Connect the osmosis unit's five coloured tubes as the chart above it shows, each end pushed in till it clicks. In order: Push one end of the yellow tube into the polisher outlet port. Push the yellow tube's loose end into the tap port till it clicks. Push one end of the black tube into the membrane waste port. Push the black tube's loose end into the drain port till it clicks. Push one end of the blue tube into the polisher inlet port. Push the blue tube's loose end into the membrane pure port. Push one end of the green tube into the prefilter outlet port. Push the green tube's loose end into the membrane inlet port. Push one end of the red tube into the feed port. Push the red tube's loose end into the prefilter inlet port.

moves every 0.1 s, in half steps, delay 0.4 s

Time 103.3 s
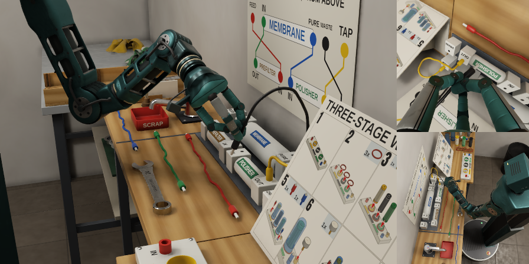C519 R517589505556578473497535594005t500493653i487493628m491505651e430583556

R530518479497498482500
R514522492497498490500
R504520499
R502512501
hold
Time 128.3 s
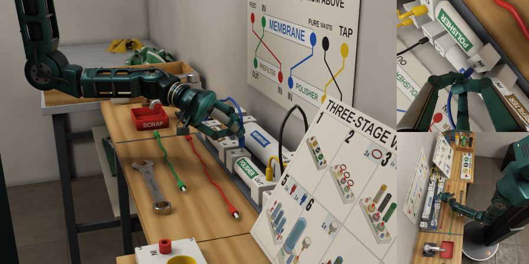C519 R517601544580560494477539589005t500495649i487492628m490506652e402564568

R502510499
R502518501
R498526501
R496534501t500507495
R496534499t500511491
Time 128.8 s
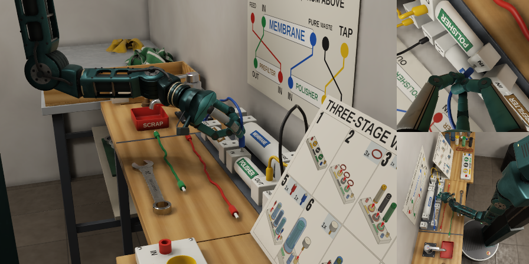C519 R517601544580560494477539589004t500495649i487492628m490506652e402564568

R494540500t500512491
R496542499t500514489
R496542499t500517488
Rt500519486
hold
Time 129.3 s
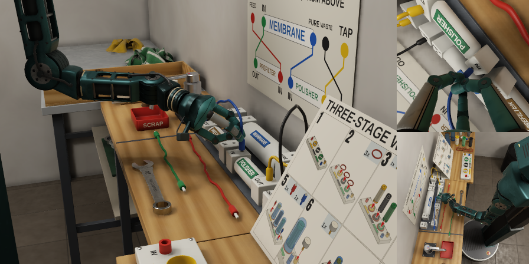C519 R517604544582557494478540589005t500494649i487492628m490506652e402564568

hold
R498526501
R499516502
R502504501
R502494501t500504499
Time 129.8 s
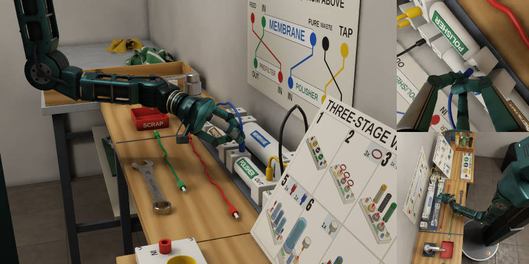C519 R517605544582557494479540589005t500495648i487492628m489506652e403564568

R502492501t500510494
R502492501t500513490
Rt500514490
Rt500515489m517490490
hold
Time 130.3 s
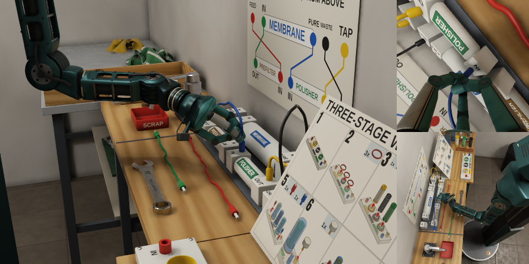C519 R517604544580560494477539589005t500495649i487492628m489506652e402564568

Rt500510493
Rt500495499m503499498
Rt500493500m497502500
Rt500494501
Rt500497501
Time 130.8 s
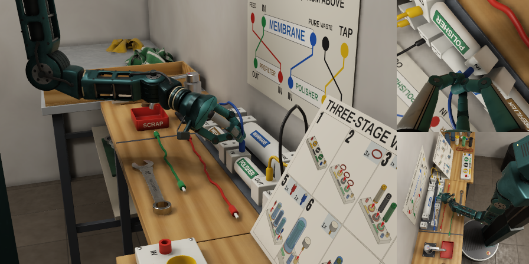C519 R517604544579560494477539589004t500496649i487492628m489506652e402564568

hold
hold
hold
hold
hold
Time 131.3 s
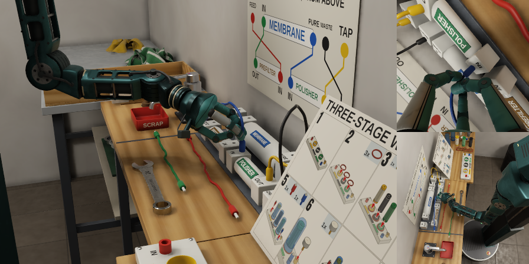C519 R517603544580560494477539589011t500489649i487492628m486508653e402564568

hold
hold
R482486501t500497503i517510518m501499500
R459468503t500492503i531518525m496502500
R444448509509502495500t500490502i530517520m493504500
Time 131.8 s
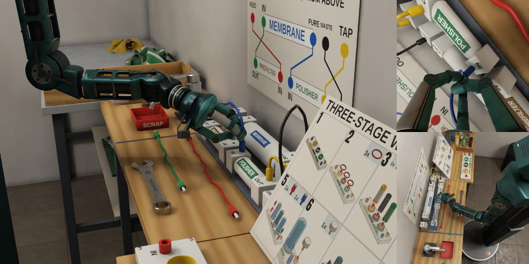C519 R517603544580560494477539589012t500489649i487492628m486508653e402564568

R444434514518506489500m494503500
R470438521531510483500
R505450524542512478500t500498501
R525460524547512476500
R532464524547512476500
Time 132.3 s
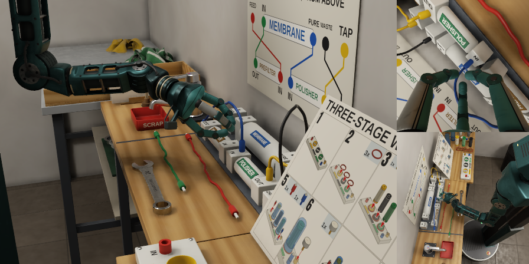C519 R507593546582557496480534592025t500480652i517510652m481511653e391564569

R530466525548514478500
R527468524548514480500
R527470522548514480500
R529472521549512482500
R529474521550514484500
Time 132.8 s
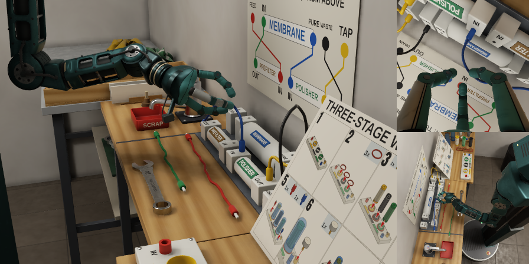C519 R512581552592539506495497600029t500478653i520511653m480512653e392564568

R528478519550514484500
R526480518550514486500
R526484518551516488500
R526486518549516490500
R523492516550516492500
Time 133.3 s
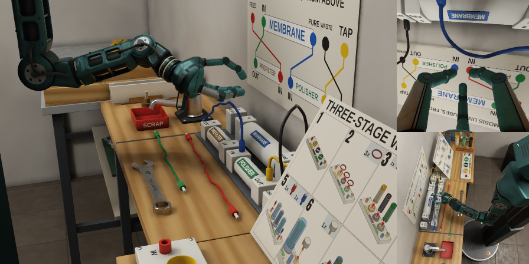C519 R520574558598520507503454589029t500478653i520511653m480512653e399564568

R521494517550518494500
R521498517551518496500
R519502517549520499500
R517506518550520501500
R516510520549520505500
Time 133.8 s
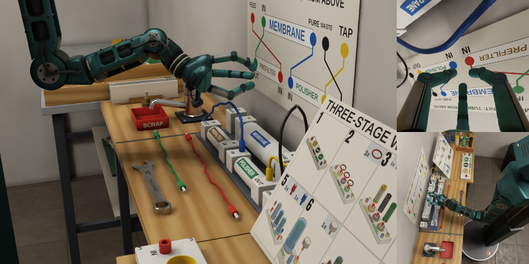C519 R526570562600509497509419558029t500478653i520511653m480512653e406564568

R514514521550522507500
R508520523548522509500
R505522526546522510500
R502526531546524514500
R500530531544526517500
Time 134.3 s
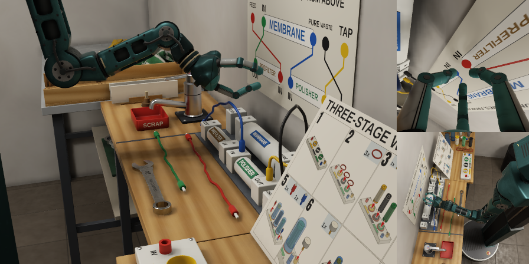C519 R531572567597515483517402513029t500478653i520511653m480512653e414563570

R495532535543526521500
R490534538542524524500
R485534542541524526500
R479534545539526529500
R472534547536526532500
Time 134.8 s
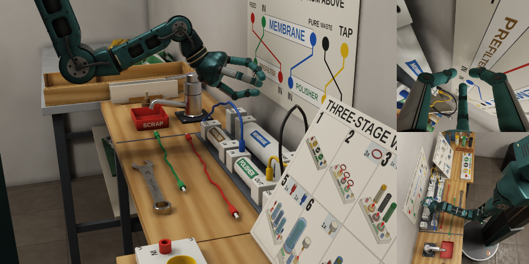C519 R531580574589537472527409468029t500478653i520511653m480512653e422561572

R466532551532526535500
R459530553529526538500
R455528554528526540500
R449524556524526541500
R445518555521526544500
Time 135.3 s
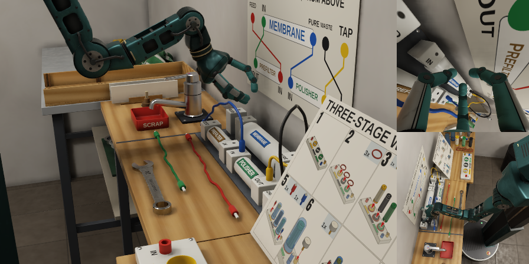C519 R524590586568567471536435433029t500478653i520511653m480512653e430558576

R440512554519524545500
R442506552517524545500
R448504546511524540500
R458506537507520533500
R469516523505514524500
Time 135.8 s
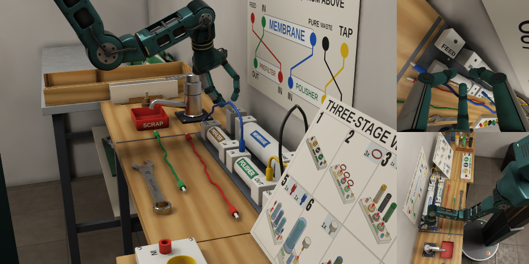C519 R509597601530592476537465414029t500478653i520511653m480512653e437555580

R482524511504510515500
R491520505503506510500
R496510501
hold
hold
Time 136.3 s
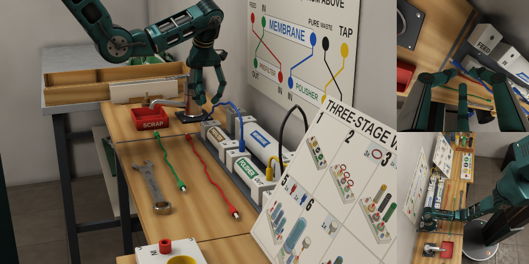C519 R498600610501598480530480407029t500478653i520511653m480512653e442552583

hold
Rt500523494i494497500m506496500
Rt500532484
Rt500531482
Rt500518486
hold
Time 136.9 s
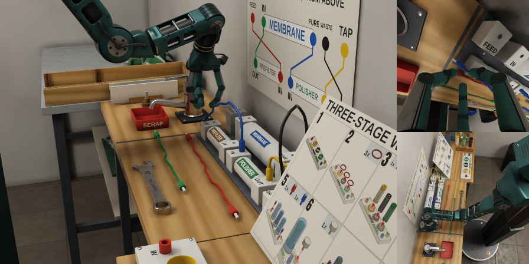C519 R498601610499598480529481406024t500483652i519511653m481511653e442552583

hold
Rt500501499
Rt500501497
Rt500502495
hold
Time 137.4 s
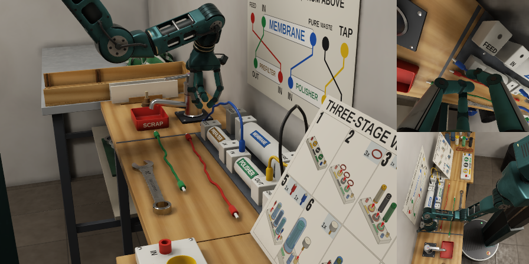C519 R498601610499598480529481406016t500516633i514508653m486508653e442552583

Rt500501497
hold
R500504500
R499520496498502499500
R498536494
R500542494498502499500
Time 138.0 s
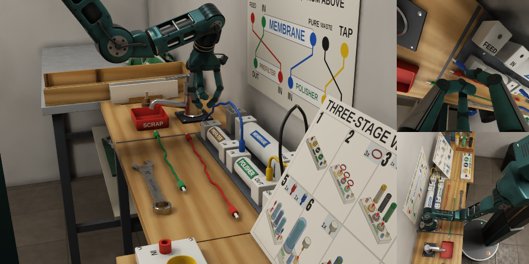C519 R498601610499598480529481406017t500518627i514508652m486508653e442552583

R500536492t500499501
R500528494
R501520496t500499502
R501510498
R499504498t500500502
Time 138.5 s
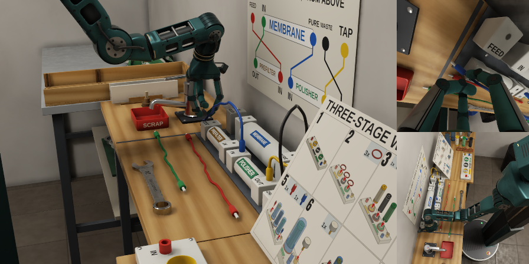C519 R498609609500598479528479406017t500518627i514508652m486508653e440553582

Rt500500502
R499502498i502501501
hold
Rt500501497i503502501m499501500
Rt500502495i494497500m507496499
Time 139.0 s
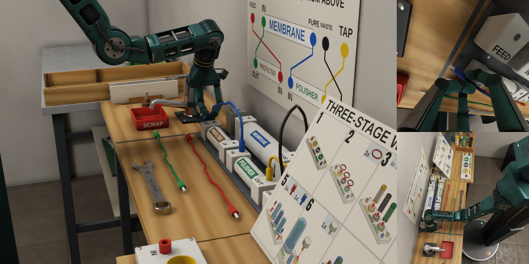C519 R498612608500598479528479406015t500517630i513508652m487508652e440553582

Rt500500497i481489489m519489489
hold
Ri485491490m514492490
Ri486492491m513493491
Rm512493492
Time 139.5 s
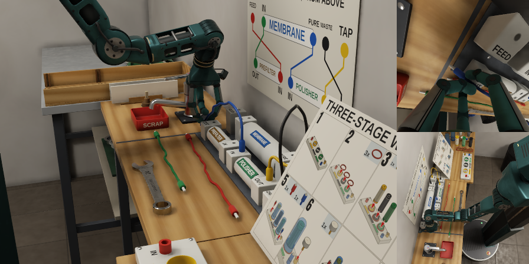C519 R498612608500598479528479406010t500518627i510506652m491505652e440553582

Rt500500501
Ri487492492
Rt500500501i487492492
hold
hold
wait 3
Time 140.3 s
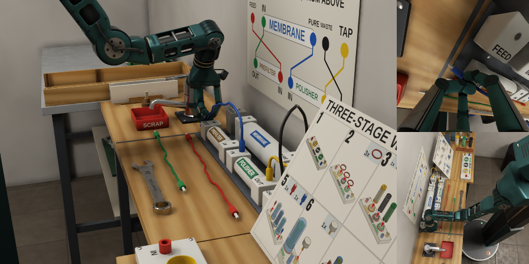C519 R498612608500598479528480406008t500517628i509505651m492505651e440553582

hold
hold
hold
hold
hold
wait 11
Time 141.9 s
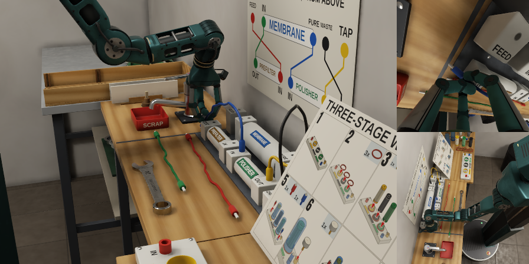C519 R498612608500598479528480406008t500517629i509505651m492505651e440553582

hold
hold
hold
hold
hold
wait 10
